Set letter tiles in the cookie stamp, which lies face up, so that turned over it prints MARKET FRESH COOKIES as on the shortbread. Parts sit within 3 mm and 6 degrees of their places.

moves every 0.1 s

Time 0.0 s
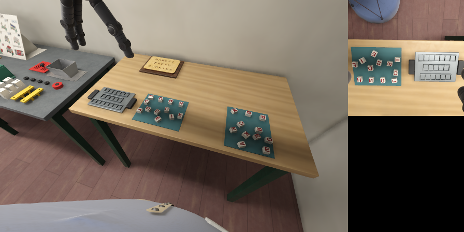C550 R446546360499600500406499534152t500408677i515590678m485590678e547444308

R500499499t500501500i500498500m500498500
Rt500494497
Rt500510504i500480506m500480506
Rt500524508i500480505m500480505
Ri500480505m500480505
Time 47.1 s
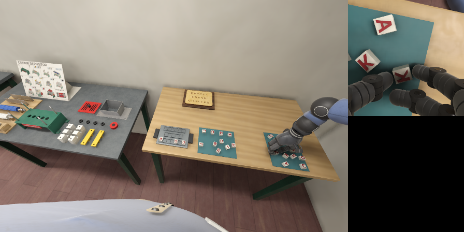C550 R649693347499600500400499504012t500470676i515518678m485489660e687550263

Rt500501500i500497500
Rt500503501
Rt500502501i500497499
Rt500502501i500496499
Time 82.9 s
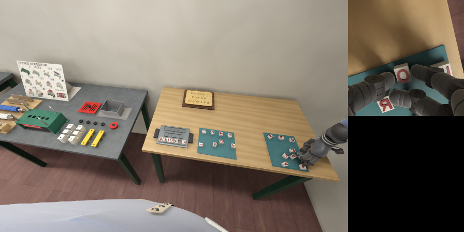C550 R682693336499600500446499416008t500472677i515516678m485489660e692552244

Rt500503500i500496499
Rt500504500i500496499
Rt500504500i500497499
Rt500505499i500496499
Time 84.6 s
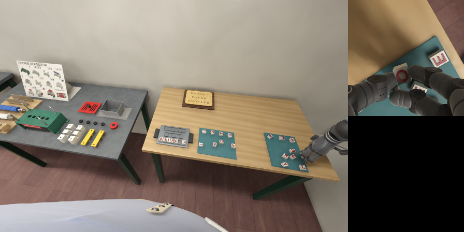C550 R682687337501600502422502437002t500476677i515512677m485489660e693550240

R499499501503529499500
R499502501502522499500
R498502501501514499500
R498506500
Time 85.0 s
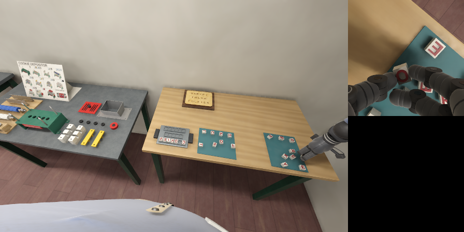C550 R682689338503600504408504461002t500476677i515512677m485489660e693553239

R498511500500502500500e499505505
R499511499e499504506
R499507500
hold
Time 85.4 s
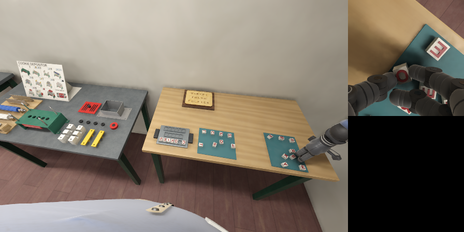C550 R682693338503600504408504462002t500476677i515512677m485489660e693554241

hold
hold
hold
Rt500497500i500502500
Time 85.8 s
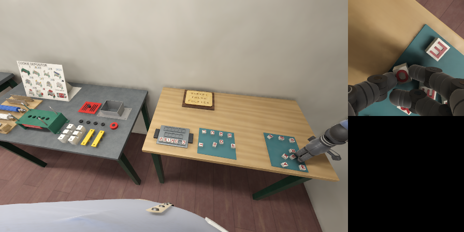C550 R682693338503600504408504461002t500476677i515512677m485489660e693554241

Rt500498499
Rt500498499
Rt500497500i500502500
Rt500496501i500502500
Ri500503501
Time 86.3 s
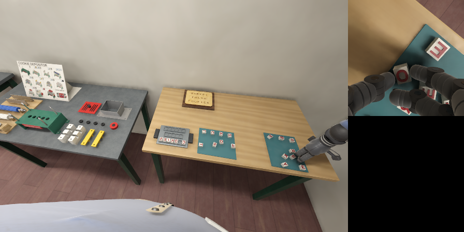C550 R682693338503600504408504461009t500471677i515515677m485489660e693554241

Rt500498500i500503501
Ri500503501
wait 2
R499491499
R499483499
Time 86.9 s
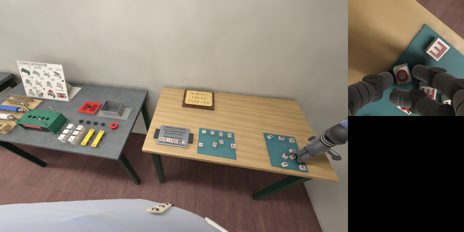C550 R682692338503600504408504461011t500470677i515518678m485489660e693554240

R499480499500496500500
R498483499500491500500
R499486498499484500500
R499488498499477500500
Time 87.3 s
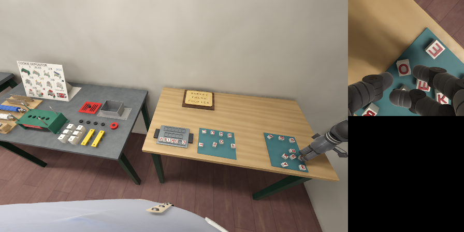C550 R682685338502600504413504450011t500470677i515518678m485489660e693551238

R499492497499469501500e500493500
R499495497499463501500e499492504
R500497497499461500500
R500498497499460500500
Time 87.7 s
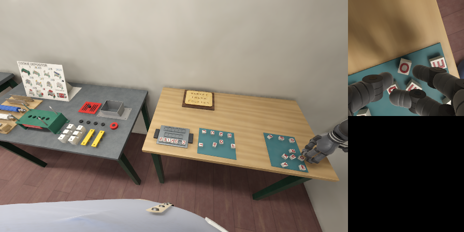C550 R682684337500600503448502415011t500470677i515518678m485489660e693549238

R500499496498460500500
R500498497498460499500
R499499497499461499500e499495506
R499500497499462499500
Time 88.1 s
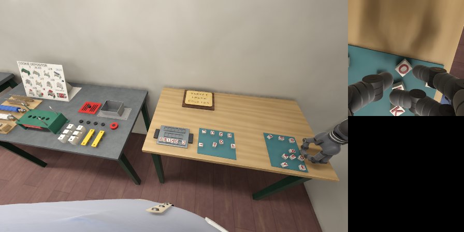C550 R683684335500600501503501400011t500470677i515518678m485489660e693547240

R499501496499466499500e500504502
R499502497499473500500e501509499
R499503497500482500500
R499502499500489500500
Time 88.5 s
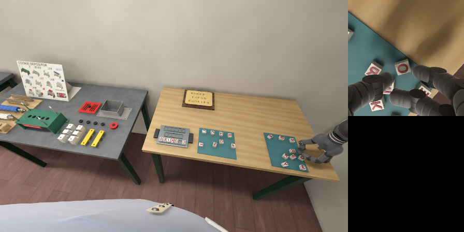C550 R683685334500600500541499409012t500470677i515518678m485489660e693547240

R499500499500494500500
hold
hold
hold
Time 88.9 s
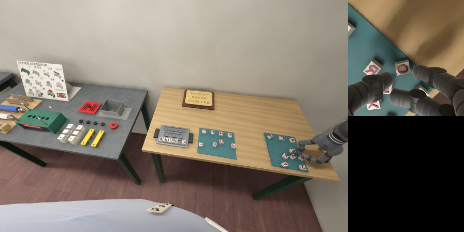C550 R683685334500600499546499411011t500470677i515518678m485489660e693547240

R498505500500504499500
R498512501500507499500
R498514501500505500500
R499511500
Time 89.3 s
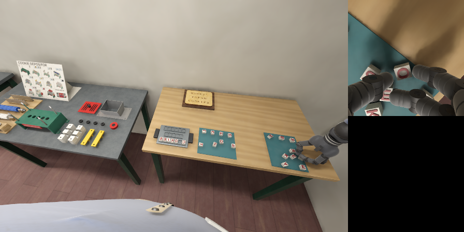C550 R683690335500600499540499409011t500470677i515518678m485489660e693549242

R498508499
R498506499
hold
hold
